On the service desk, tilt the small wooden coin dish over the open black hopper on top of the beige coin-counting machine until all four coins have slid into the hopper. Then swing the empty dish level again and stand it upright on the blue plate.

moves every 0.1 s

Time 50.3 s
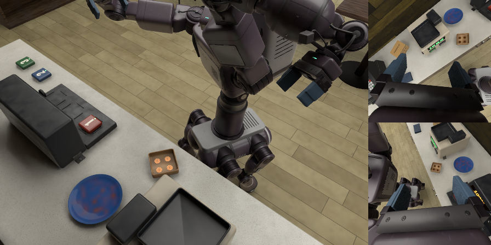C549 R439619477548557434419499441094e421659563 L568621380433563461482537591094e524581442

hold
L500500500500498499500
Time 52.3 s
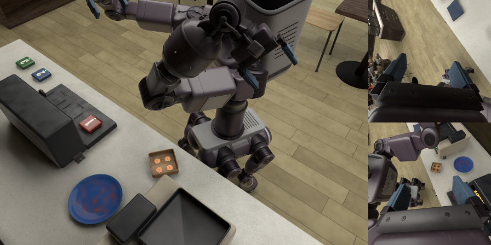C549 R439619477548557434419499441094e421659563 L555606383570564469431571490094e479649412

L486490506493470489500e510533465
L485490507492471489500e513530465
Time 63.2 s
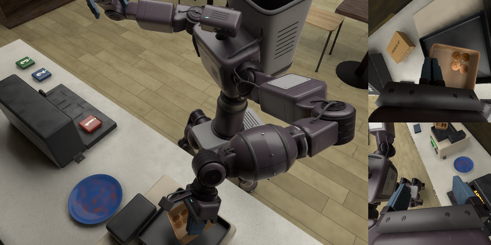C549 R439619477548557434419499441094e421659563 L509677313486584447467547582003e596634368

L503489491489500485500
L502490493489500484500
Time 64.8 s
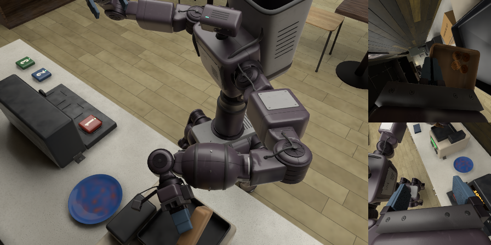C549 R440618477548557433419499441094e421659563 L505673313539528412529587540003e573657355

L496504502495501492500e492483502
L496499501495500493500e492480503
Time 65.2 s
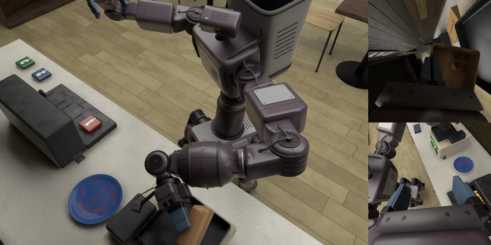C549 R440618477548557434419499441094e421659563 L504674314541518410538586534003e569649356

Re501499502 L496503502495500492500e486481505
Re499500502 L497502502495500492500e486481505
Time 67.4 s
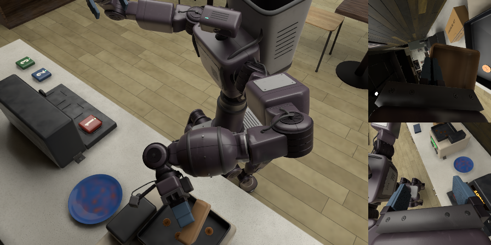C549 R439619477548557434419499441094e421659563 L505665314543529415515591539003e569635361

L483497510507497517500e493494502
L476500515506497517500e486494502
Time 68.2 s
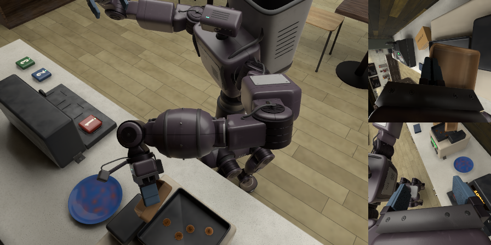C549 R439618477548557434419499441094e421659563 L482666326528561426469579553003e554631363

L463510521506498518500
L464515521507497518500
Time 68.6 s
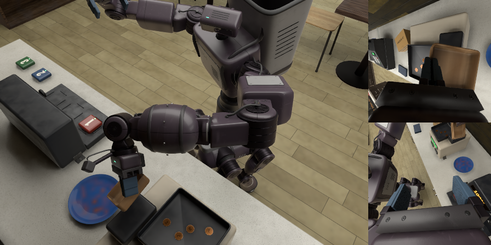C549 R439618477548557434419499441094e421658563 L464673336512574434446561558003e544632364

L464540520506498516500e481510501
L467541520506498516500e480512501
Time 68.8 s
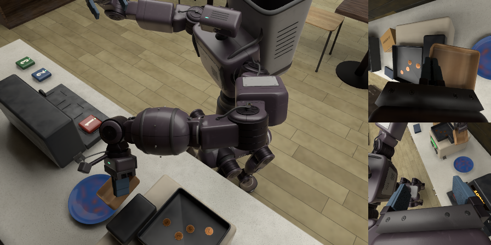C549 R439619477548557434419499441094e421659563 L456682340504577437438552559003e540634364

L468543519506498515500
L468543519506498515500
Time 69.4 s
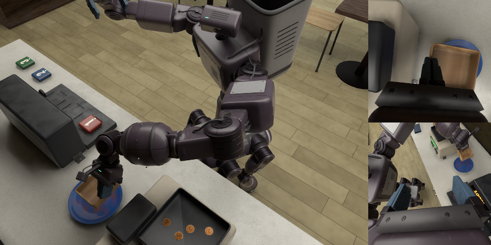C549 R439619477548557434419499441094e421659563 L436709351481582446422521560003e527646365

L478547513505498515500
L484545510505499513500
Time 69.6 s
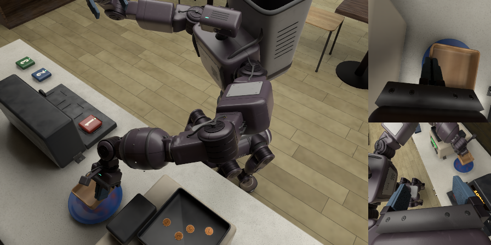C549 R439619477548557434419499441094e421659563 L431719354473581449420510559003e523651365

L489538506504499510500
L495529503502500506500
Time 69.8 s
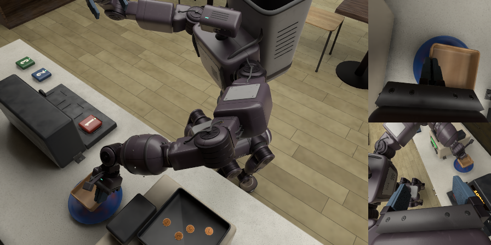C549 R439619477548557434419499441094e421659563 L429726355468581451419503558003e522657365

L498520502
L500514500
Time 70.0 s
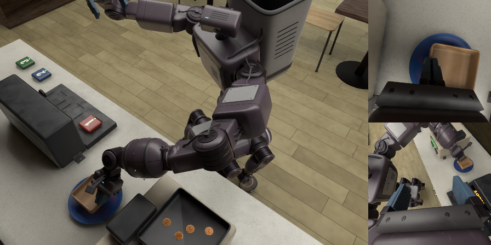C549 R439619477548557434419499441094e421659563 L428732356465580451419500558003e521659364

L500508500
hold
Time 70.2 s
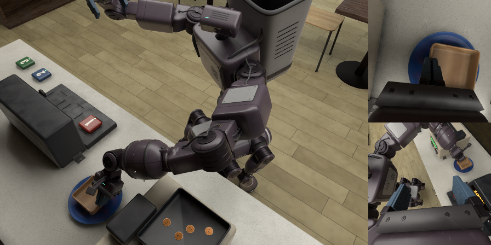C549 R439619477548557434419499441094e421659563 L428735356465580451419500558003e521660365

hold
hold
L501504499e498499501
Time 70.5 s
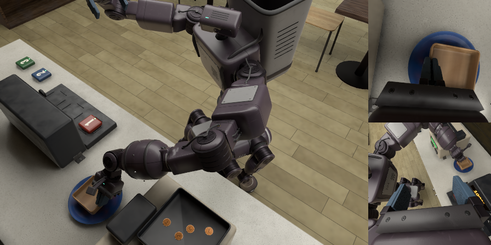C549 R439619477548557434419499441094e421659563 L428735356465580451419500558003e521660365

L501509498
L501509498
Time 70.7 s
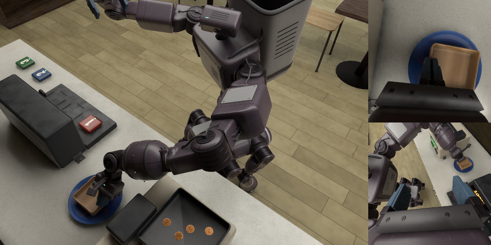C549 R439619477548557434419499441094e421659563 L428736355465580451419500558003e520661365

L501507498
hold
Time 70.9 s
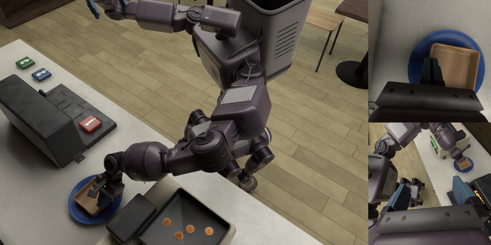C549 R439619477548557434419499441094e421659563 L429738355465580451419500558003e520661365

hold
hold
L500501500500499500527
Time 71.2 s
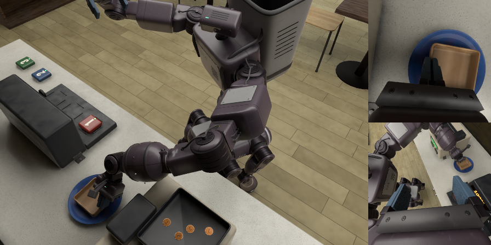C549 R439619477548557434419499441094e421659563 L429738355465580451419500558003e520662365

hold
L500501500500500500500
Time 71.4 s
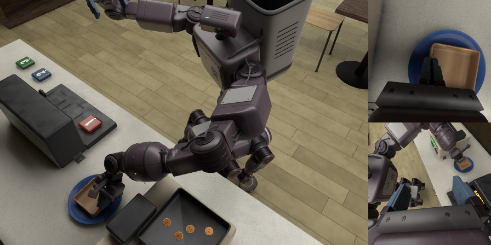C549 R439619477548557434419499441094e421659563 L429738355465580451418500558010e520662365

hold
hold
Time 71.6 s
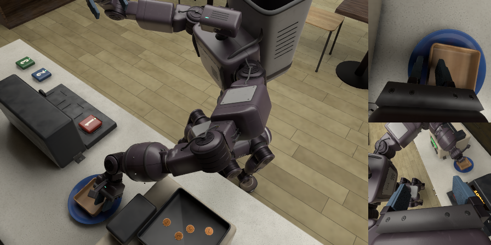C549 R439619477548557434419499441094e421659563 L429738355465580451418500558030e520662365

hold
L500499500500500500519
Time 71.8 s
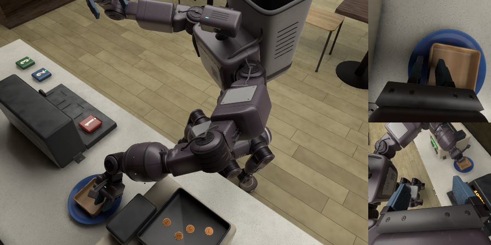C549 R439619477548557434419499441094e421659563 L429738355465580451418500558030e520662365

L500495500
L500489500500500500524
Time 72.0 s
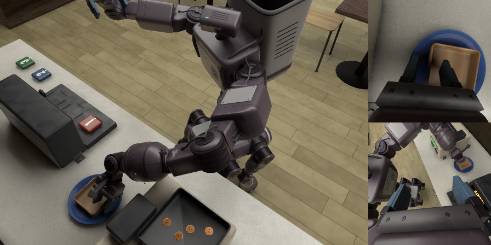C549 R439619477548557434419499441094e421659563 L429738355465580451418500558049e520661365

L500480500
L501472502500500500525
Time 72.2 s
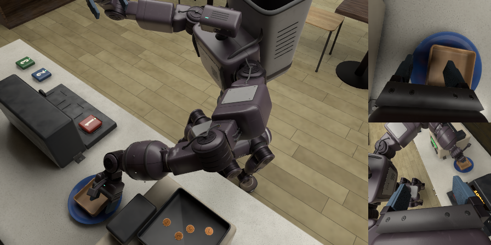C549 R439619477548557434419499441094e421659563 L429734355465580451418500558068e521660364

L505467507
L510465513500500500511e512478498
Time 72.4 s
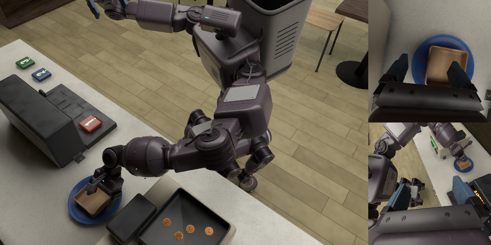C549 R439619477548557434419499441094e421659563 L430727356465580451418500558088e523656364

L514468518
L515474520
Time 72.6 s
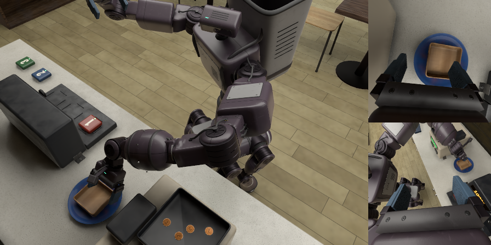C549 R439619477548557434419499441094e421659563 L432720360465580451419500558094e526651363

L512483516
L508490511
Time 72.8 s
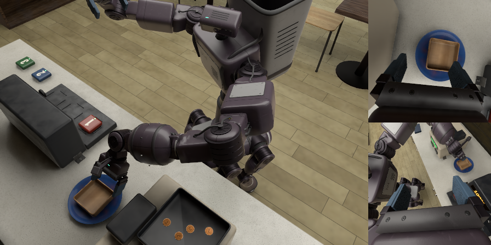C549 R439619477548557434419499441094e421659563 L435716364465580451419500558094e528649363

L504495505
hold
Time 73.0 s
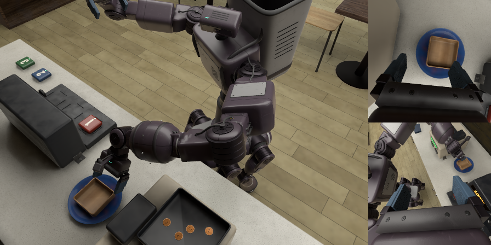C549 R439619477548557434419499441094e421659563 L436715365465580451419500558094e529649363

hold
hold
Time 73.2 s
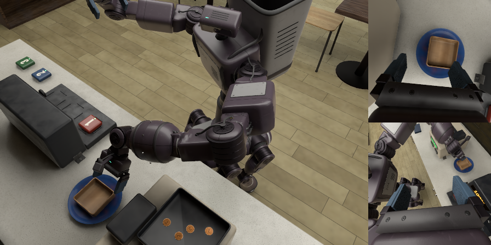C549 R439619477548557434419499441094e421659563 L436714365465580451418500558094e529648363

hold
hold
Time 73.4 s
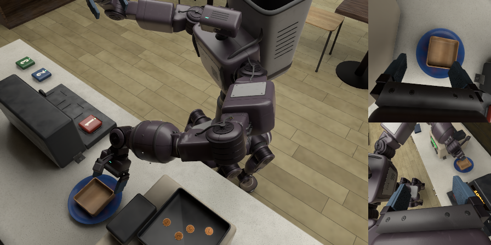C549 R439619477548557434419499441094e421659563 L436714365465580451418500558094e529648363

hold
hold
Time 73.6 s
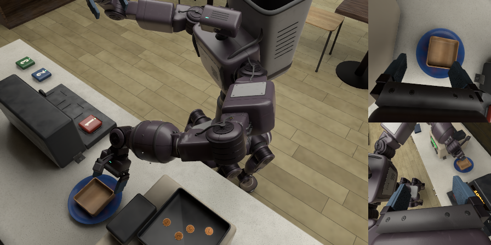C549 R439619477548557434419499441094e421659563 L436714365465580451418500558094e529648363

hold
hold
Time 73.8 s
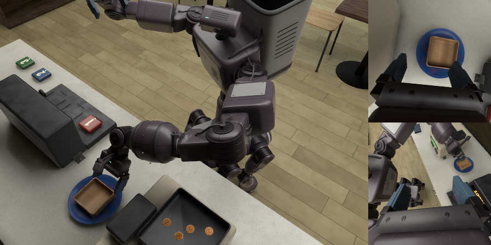C549 R439619477548557434419499441094e421659563 L436714365465580451418500558094e529648363

done
